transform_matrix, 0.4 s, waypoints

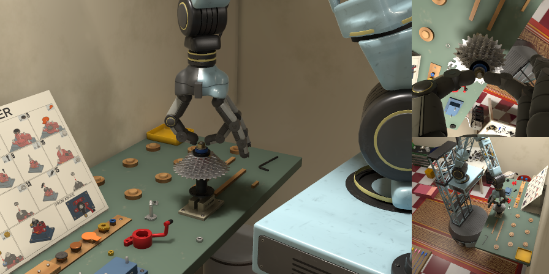R 524 -75 165, 0 0 -100, -84 -54 0, 13, tips 0 -21 159, 30 96 176, 0 15 161, -30 95 176. Camera -206 791 618, 60 -72 -36, -77 -64 0
matrix: 0.542 -0.841 0.003 0.524 -0.841 -0.542 0.002 -0.075 -0.001 -0.004 -1.000 0.165; gripper: 0.013; thumb: 0.000 -0.021 0.159; index: 0.030 0.096 0.176; middle: 0.000 0.015 0.161; ring: -0.030 0.095 0.176

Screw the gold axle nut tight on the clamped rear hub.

matrix: 0.542 -0.841 0.002 0.523 -0.841 -0.542 0.002 -0.074 -0.001 -0.003 -1.000 0.166; gripper: 0.020; thumb: 0.000 -0.023 0.158; index: 0.030 0.117 0.163; middle: 0.000 0.020 0.160; ring: -0.030 0.116 0.164
